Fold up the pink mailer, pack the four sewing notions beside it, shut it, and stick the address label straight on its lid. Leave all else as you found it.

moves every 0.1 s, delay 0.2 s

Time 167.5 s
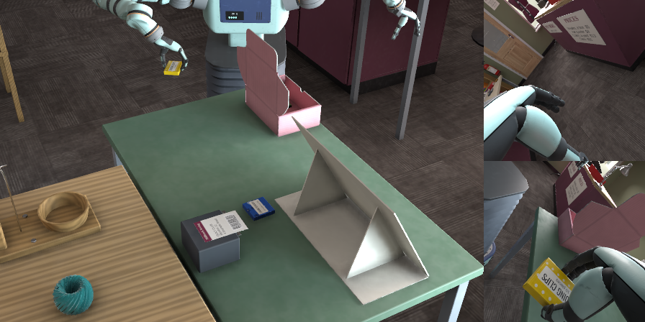C537 R445740716499600499600500494044t513511604i518568605m503568605e374695770 L647735759499600500406500465081t513510603i518412604m503411606e623677825

hold
hold
B500502496
B499506490
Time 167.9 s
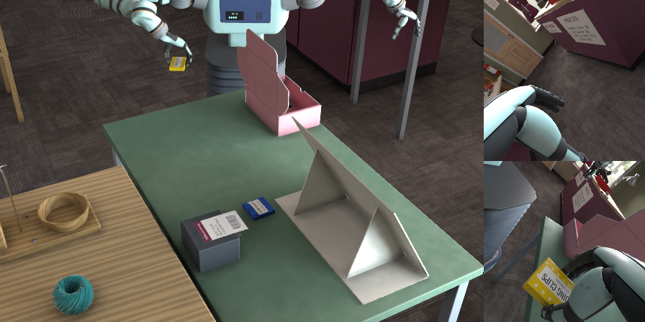C537 R446740717500600500600500496044t512511604i518568605m503568605e374695770 L647735759499600501406500466081t513510603i518412604m503411606e623677825

B498511483
B497515476
B496519468
B496523461
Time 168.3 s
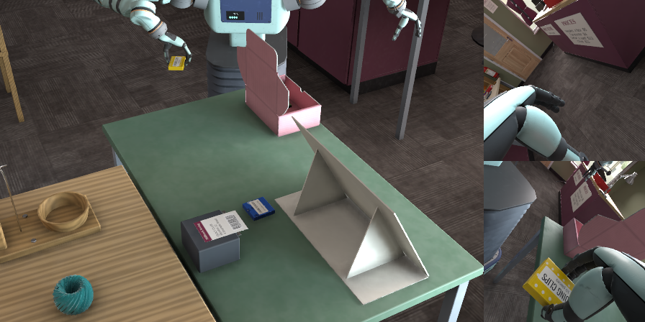C537 R445740720500600500600500492044t512511604i518568605m503568605e376695777 L648735754500600501405500469081t513510603i518411604m503411606e628677820

B496527455
B495531450
B494535444
B494538438
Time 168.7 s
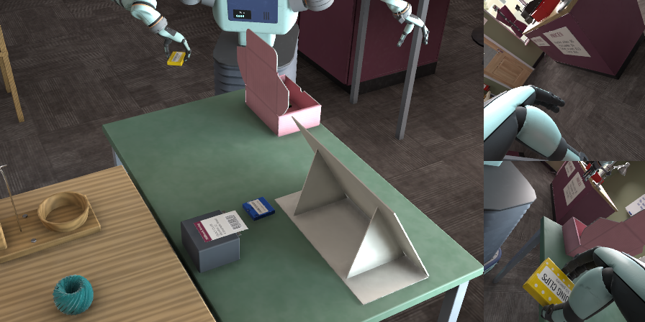C537 R444740728500600500598500482044t512511604i518568605m503568605e381695790 L650735741500600500402500479081t513510603i518412604m503411606e636677809

B494540434
B494543430
Rt502523495 B494546426
B494547423
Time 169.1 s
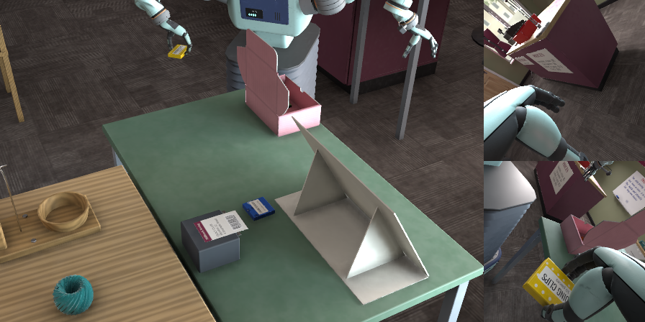C537 R446739744500600500592500461044t512511604i518568605m503568605e400695822 L649735713500600501400500501081t513510603i518411604m503411606e651677779

B494548421
B494550419
R500499501 B493550418
B493550417
